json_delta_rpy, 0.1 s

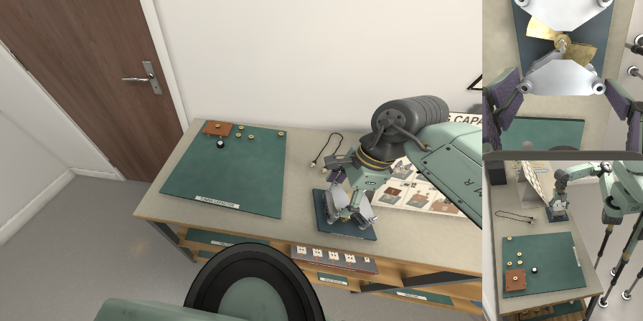R 500 -223 99, 0 0 -100, -100 2 0, 96. Base. Camera 234 12 494, 67 10 -74, 15 -99 0

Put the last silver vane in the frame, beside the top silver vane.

{"arm": {"grip": 0.73}}
